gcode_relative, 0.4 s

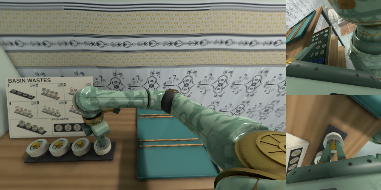R 510 -142 80, -1 0 -100, -100 -1 1, 19. L 272 37 -19, -35 -82 -45, -53 57 -63, 110. Base. Head -43 33. Camera 170 -61 504, 61 -57 -54, -68 -73 0

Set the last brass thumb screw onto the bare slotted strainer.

T1 G91 G1 X-1.0 Y-0.2 Z-1.0 A0.0 B0.1 C-24.5 S10.8
